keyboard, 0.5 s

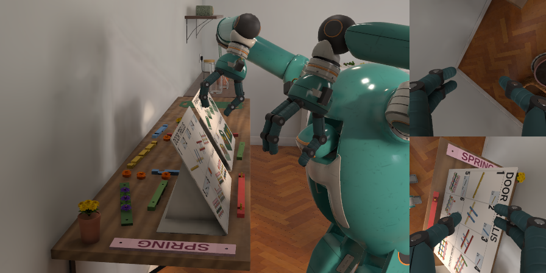R 36 255 1233, -35 91 -23, -90 -39 -20, 49, tips 0 -33 145, 12 32 146, -12 32 146. L 159 254 815, -37 91 -20, 83 42 36, 64, tips 0 41 146, 12 -40 147, -12 -40 147. Base. Camera 582, 0 27 96, 100 -1 0

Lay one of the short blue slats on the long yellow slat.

B -9 -59 1.7
